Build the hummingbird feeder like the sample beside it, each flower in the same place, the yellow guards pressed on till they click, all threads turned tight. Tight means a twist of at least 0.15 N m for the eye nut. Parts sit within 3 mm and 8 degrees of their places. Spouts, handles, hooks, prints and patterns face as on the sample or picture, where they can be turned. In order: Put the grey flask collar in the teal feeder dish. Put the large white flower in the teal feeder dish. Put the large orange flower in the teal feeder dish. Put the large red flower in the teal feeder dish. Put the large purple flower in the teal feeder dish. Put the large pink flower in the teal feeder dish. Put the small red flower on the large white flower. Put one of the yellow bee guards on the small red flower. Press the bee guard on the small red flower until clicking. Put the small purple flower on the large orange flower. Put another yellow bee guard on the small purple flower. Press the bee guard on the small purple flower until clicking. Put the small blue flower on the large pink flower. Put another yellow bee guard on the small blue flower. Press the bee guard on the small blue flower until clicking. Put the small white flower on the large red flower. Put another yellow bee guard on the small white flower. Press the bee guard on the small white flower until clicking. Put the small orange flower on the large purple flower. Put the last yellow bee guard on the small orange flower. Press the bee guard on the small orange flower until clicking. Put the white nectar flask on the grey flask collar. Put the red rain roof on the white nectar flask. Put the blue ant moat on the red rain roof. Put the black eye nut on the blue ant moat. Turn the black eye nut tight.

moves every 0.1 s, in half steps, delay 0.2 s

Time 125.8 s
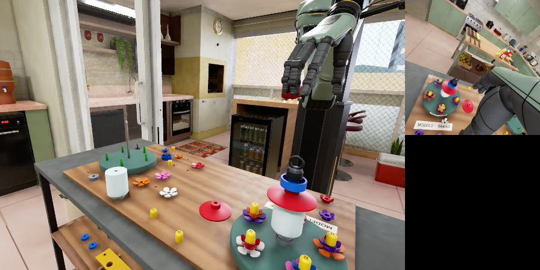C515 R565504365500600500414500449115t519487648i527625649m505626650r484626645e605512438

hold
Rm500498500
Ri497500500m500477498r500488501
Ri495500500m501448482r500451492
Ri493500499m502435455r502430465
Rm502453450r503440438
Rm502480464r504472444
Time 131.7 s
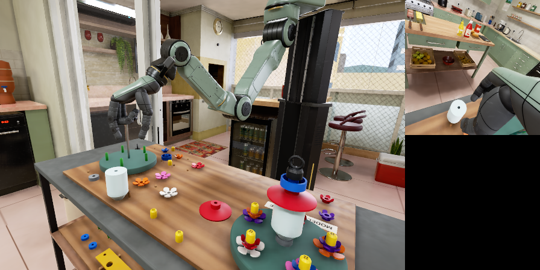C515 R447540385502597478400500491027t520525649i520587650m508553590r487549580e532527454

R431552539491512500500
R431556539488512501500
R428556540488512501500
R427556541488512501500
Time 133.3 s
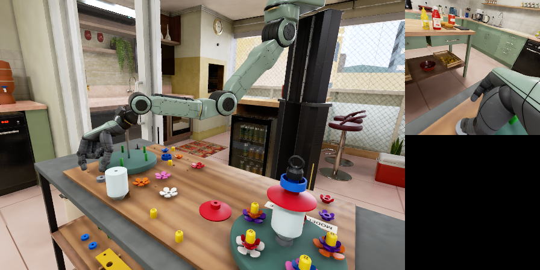C515 R409572404494591460401500513027t520525649i520587650m508553590r487549580e520524466

R518494496500498500500
R539488490
R548486489500498500500
R548490489501496498500
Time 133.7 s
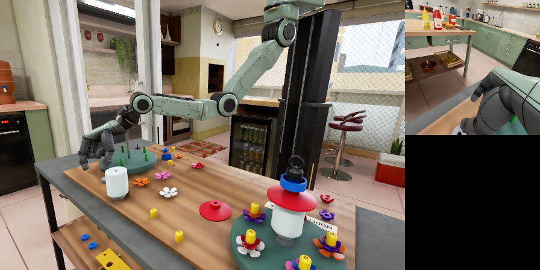C515 R413571403495591460401500513027t520525649i520587650m508553590r487549580e523527467

R534506490
R516518495500498500500
R505516498
hold
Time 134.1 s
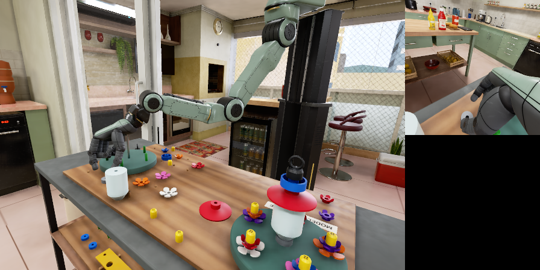C515 R421572401495591460401500511027t520525649i520587650m508553590r487549580e528531467

hold
hold
R500512500
R500524500
R500530500
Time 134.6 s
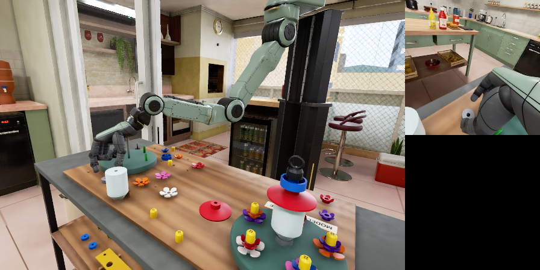C515 R421574401496591460401500510027t520525649i520587650m508553590r487549580e529531467

R500530500t500502500i500499500
R500520500t500505500i500496500
R500508500
Rt500504500i500496500
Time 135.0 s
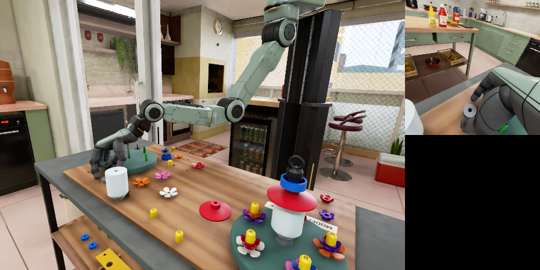C515 R421579401496591460401500510024t520526649i520586650m508553590r487549580e529531468

Rt499504500i500496500
Ri500496500
Rt499504500i500496500
Rt500504500i501496500
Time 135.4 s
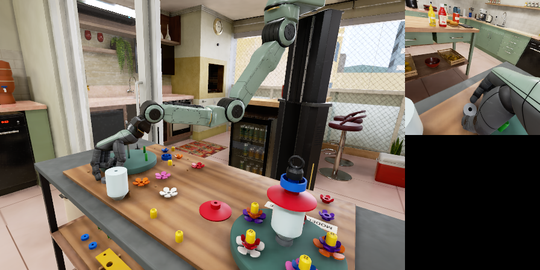C515 R421579401496591460401500510017t520531649i520581650m508553590r487549580e529531468

Rt500505500i501496500
R500498500t500505500i501495500
R500480500t500504499i500497499m500500499
R500456500t500506498i500493498m500500497r500500497
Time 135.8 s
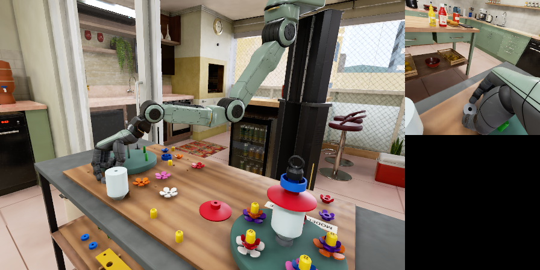C515 R421579401496591460401500510014t520533649i521579650m508553590r487549580e529531468

R500432500500502500500t500505498i500495498m500499496r500500496
R499418502500504500500t500504499i500497499m500500496
R501408507500504500500t501505499i501497499m500500496r500500497
R504404513501504498500t501506499i501495499m500500496r500500497
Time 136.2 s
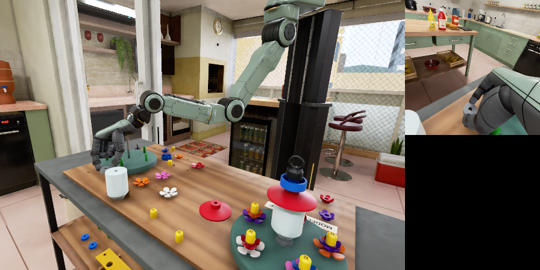C515 R421566402495591460401500512013t519533649i520578650m508552586r487549576e528531467

R507410530501504498500t501507499i501494499m500500496r500500497
R508416547500504500500t501507498i501493498m500500496r500500497
R512428564500506500500t501508498i501492498m500500496r500501497
R516440575499506497500t501509498i501491498m500500496r500501497
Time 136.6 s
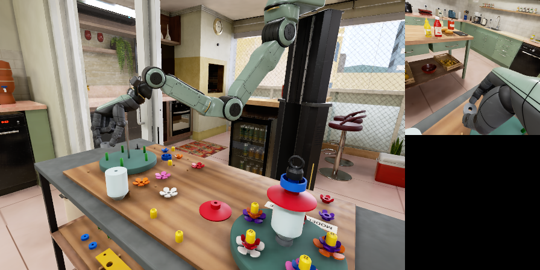C515 R422546408493591460401499516013t520534649i521578650m508553581r487549573e526530468

R515452580499504497500r500501497
R514460579501504498500m500501498
R514468570i501491498m500501498r499501498
R512474560501502498500
